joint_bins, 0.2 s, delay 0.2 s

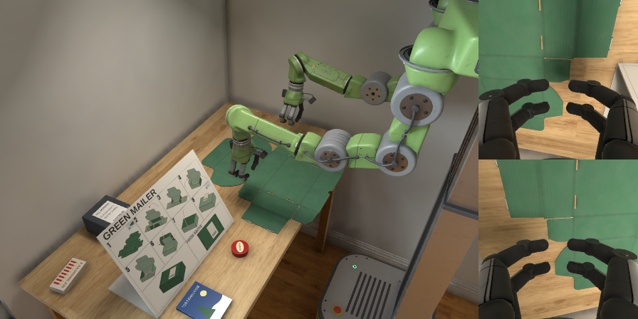R joints 3 -3 65 38 146 125 47, 547 -185 126, 1 16 -99, 4 99 16, 23, tips 18 -20 131, 18 20 130, -18 20 130, -18 -20 130. L joints 3 3 58 41 144 127 42, 559 180 126, -1 -16 -99, 4 99 -16, 24, tips 18 20 130, 18 -20 131, -18 -20 131, -18 20 131. Torso joints 765. Base. Camera 46 1112 1042, 39 -67 -63, -87 -49 -1

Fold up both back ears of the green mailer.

128 128 128 128 128 128 128 48 128 128 128 128 128 128 128 128 128 128 128 128 128 128 129 127 129 127 128 50 128 128 128 128 128 128 128 128 128 128 128 128 118 128 128 128
